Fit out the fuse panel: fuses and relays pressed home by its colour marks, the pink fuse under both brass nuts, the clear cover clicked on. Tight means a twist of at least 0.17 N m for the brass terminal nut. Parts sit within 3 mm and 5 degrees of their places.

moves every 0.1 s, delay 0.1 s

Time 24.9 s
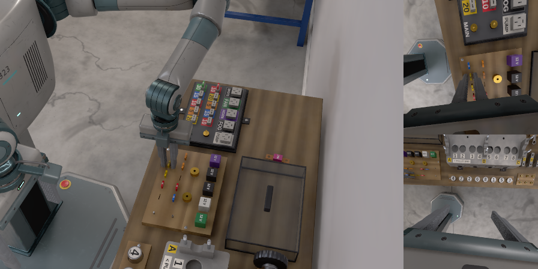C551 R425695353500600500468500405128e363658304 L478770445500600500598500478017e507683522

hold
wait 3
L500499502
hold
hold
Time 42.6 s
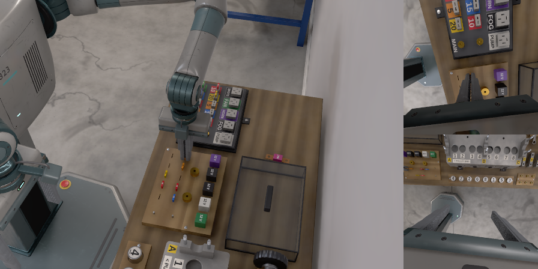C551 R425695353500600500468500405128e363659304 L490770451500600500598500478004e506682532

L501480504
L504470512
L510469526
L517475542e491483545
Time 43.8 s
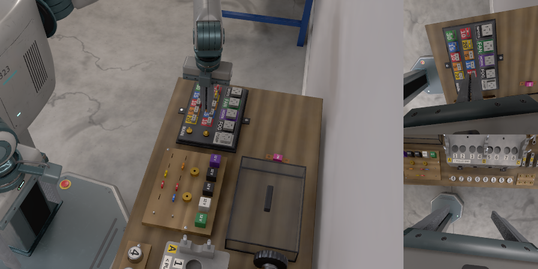C551 R425695353500600500468500405128e363659304 L506759489500600499598500478004e495676571

L514512537
L509514524
L505512513
hold
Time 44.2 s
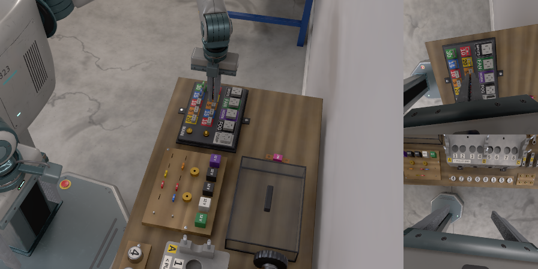C551 R425695353500600500468500405128e363659304 L510763501499600500598500478004e489678581

hold
hold
hold
L499502501
L499505500
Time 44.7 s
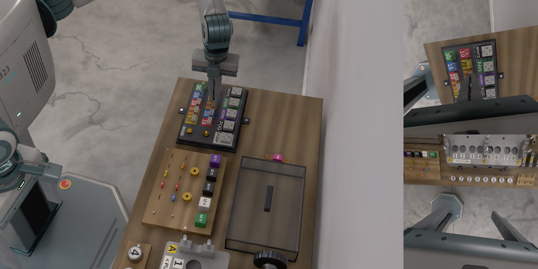C551 R425695353500600500468500405128e363659304 L511765502500600500598500478004e488679582

L499508500
L499509500
L499510501
L499513501
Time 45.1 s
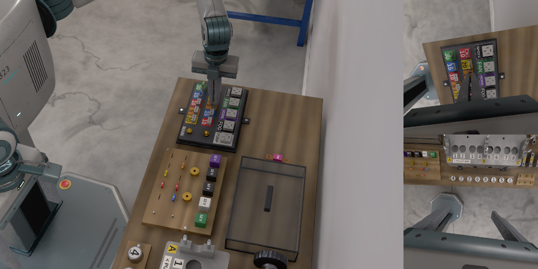C551 R425695353500600500468500405128e363659304 L511766501500600500598500478004e488680581

L499515501
L499517501
L499511501
L499507501
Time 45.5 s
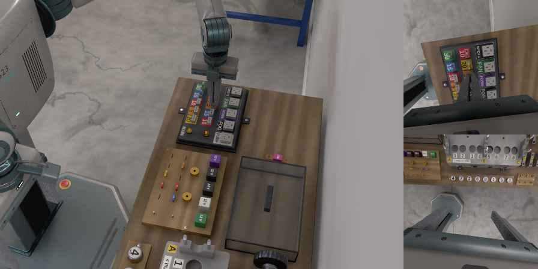C551 R424695353500600500468500405128e363659304 L511767501500600500598500478004e488681581

L499502501
L499499501
L499498501
hold
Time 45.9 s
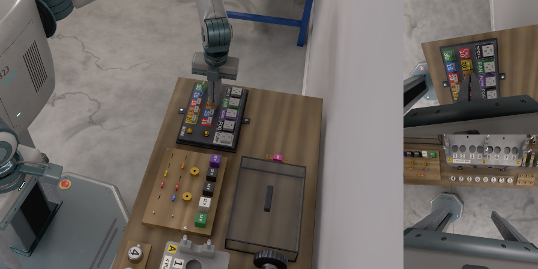C551 R425695353500600500468500405128e363659304 L511767501499600500598501478004e488681581

hold
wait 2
L499499501
L499500501500500500513
hold
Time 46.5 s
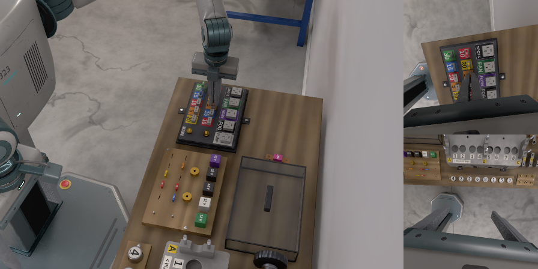C551 R425695353500600500468500405128e363659304 L511767501500600500598500478004e488681581

hold
hold
L499498500
L499492500
L498485497
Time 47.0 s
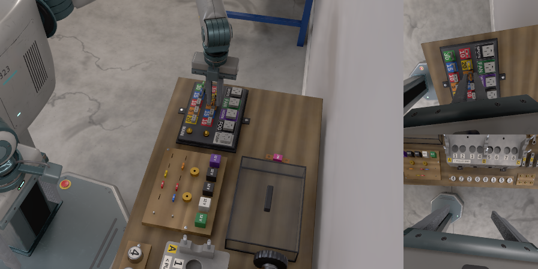C551 R425695353500600500468500405128e363659304 L511767502500600500598500478017e488681582

L494479484
L488477469e515485474
L482481452
L478488440
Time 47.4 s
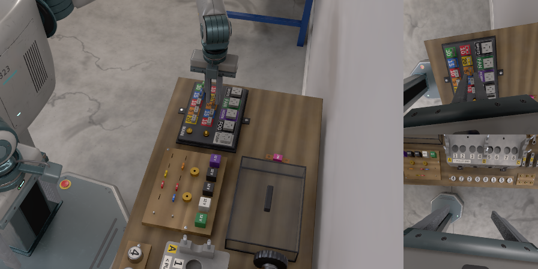C551 R425695354500600500468500405128e363659304 L509762498500600500598500478017e490678579

L475494434
L474497431
L474498431e525498431
L474499431e521497429
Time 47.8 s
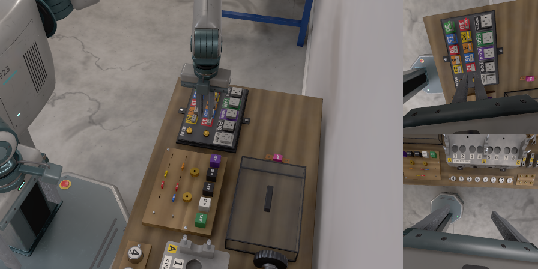C551 R425695353500600500468500405128e363659304 L503759478500600501598500478017e499676561

L474499431
L473500430
L474499430
L473500431
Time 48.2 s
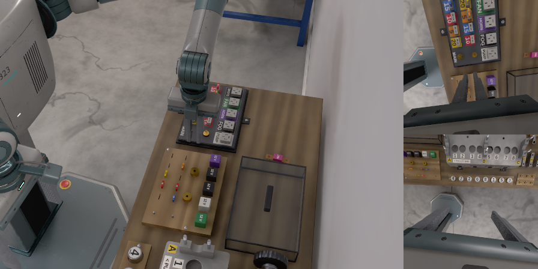C551 R425695353500600500468500405128e363659304 L495759456500600501598500479017e505675538

L475503433e502505429
L476508438e498506432
L481518452
L487527468
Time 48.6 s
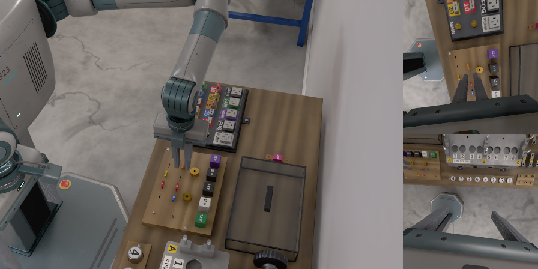C551 R425695353500600500468500405128e363658304 L487760434500600501598500478017e506676515

L493527484
L497523494
L499515499
hold
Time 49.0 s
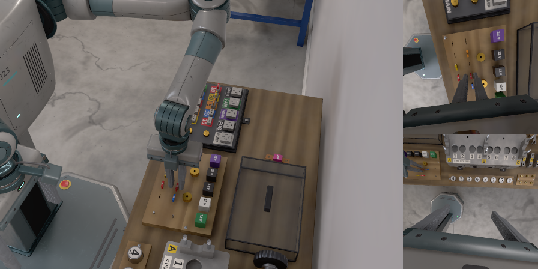C551 R425695353500600500468500405128e363659304 L484768426500600501598500478017e506681506

hold
hold
hold
hold
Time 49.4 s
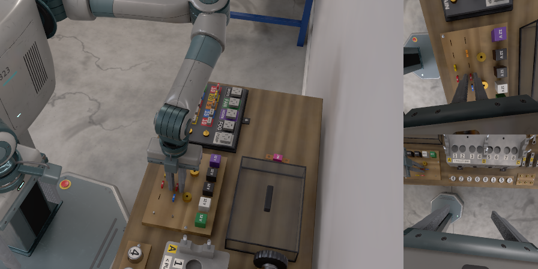C551 R425695353500600500468500405128e363659304 L484770426500600500598500478017e506683505

L499499502500500500483
hold
hold
L499499501
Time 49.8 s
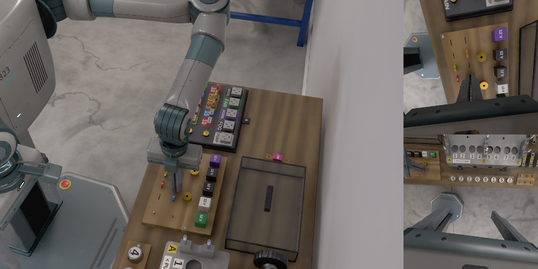C551 R425695353500600500468500405128e363659304 L484770426500600500598500478004e506683506

L499495501
L499488501
L500479506
L502469514
L506468529
